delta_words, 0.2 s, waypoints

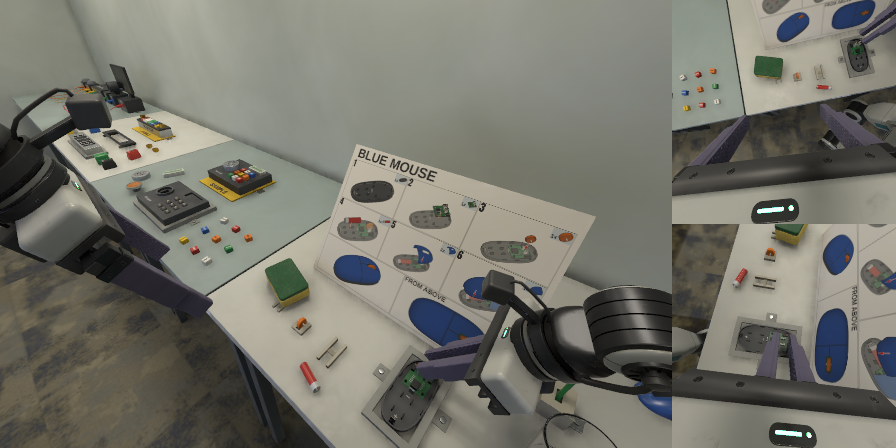R 146 431 229, -41 84 35, 65 1 76, 17. L -211 275 266, 30 91 30, 71 0 -71, 128. Base. Camera 1329, 0 59 81, 100 0 0

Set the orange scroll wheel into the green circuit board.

R right 19 up 38 near 16 tipnear 3 ccw 8 tipright 2 L right 0 B500500500
